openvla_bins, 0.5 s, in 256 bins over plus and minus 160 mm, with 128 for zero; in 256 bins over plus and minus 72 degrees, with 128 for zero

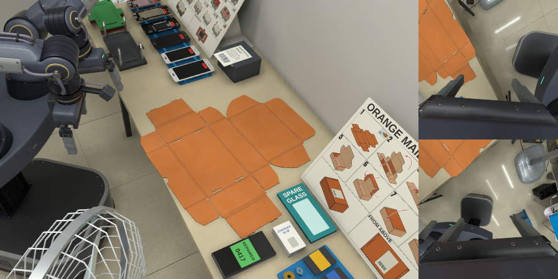R -314 -25 979, -10 60 80, -1 80 -60, 110. L -311 -146 1174, 23 65 72, -97 7 24, 110. Base. Camera 977, 3 -65 -76

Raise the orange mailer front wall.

142 148 158 142 100 99 255 128 128 128 128 128 128 255 128 128 128
